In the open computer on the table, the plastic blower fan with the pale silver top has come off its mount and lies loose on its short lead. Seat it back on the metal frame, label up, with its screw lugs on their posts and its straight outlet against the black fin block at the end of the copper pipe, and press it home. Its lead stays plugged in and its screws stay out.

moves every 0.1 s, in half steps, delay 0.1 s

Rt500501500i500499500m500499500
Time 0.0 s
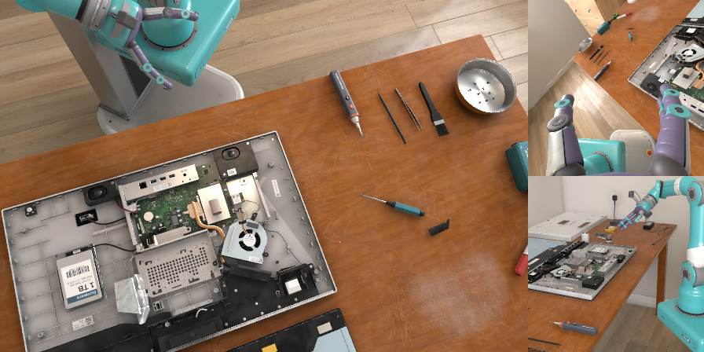C572 R479663354585551487465537414106t500437622i510562623m490562623e459628421

R506504489500504503500t500505500i500495500m500495500
R514510475501510506500
R523516460501516508500t500503500i500499500m500499500
R530522450500520513500t500509503i500494502m500494502
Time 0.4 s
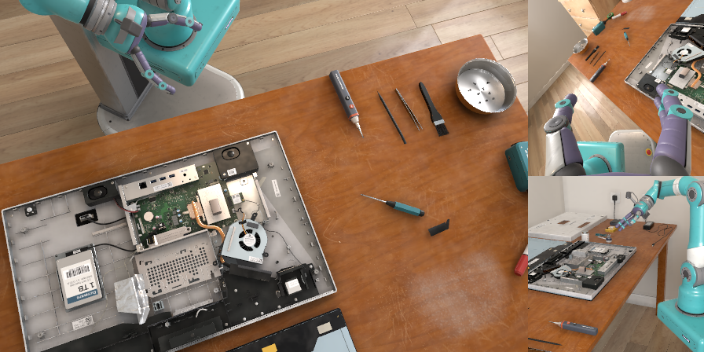C572 R481665350583554484459537416102t500441623i510558624m490558624e459628420

R532526444501526516500t500501500i500501500m500501500
R533526443500530517500t500508502i500493502m500493502
R534526445500532517500t500515502i500487502m500487502
R533526450500532517500t500520502i500483502m500483502
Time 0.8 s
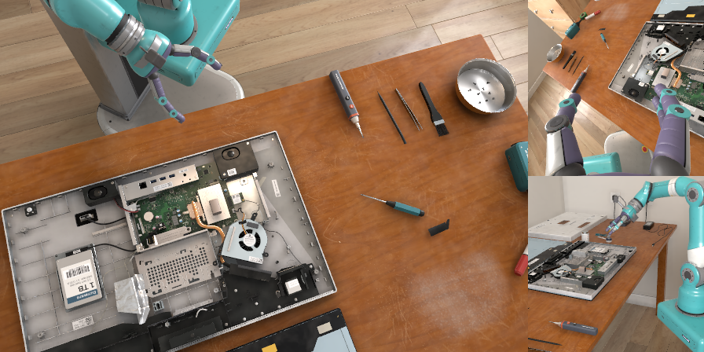C572 R488671338571563469440531426093t500447624i510554625m490554625e459628420

R529526452501532518500t500493498i500506498m500506498
R528526453501532518500t500485496i500511497m500511497
R529528454500532517500
R529528454500530517500t500493498
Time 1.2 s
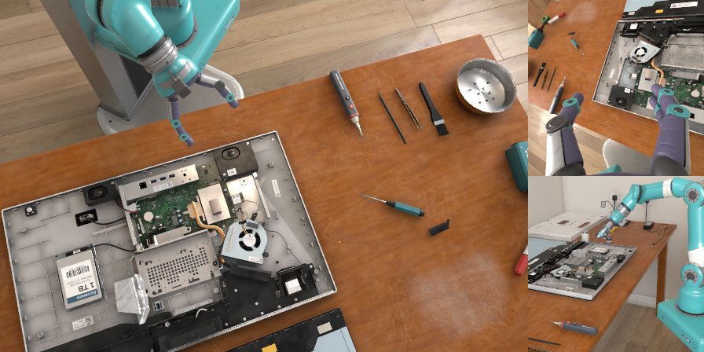C572 R494677327553572456421523443093t500446623i510554624m490554624e460629418

R528528456501530518500
R528528456501532518500
R528528456500532517500
R528528456500530517500
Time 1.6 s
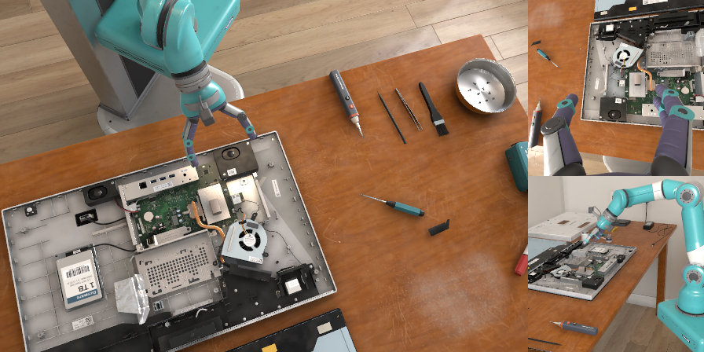C572 R500683317532578447408512462100t500442622i510557623m490557623e463629411

R527530455500530517500
R527532455500532517500
R527536455500532517500
R528538453500532517500
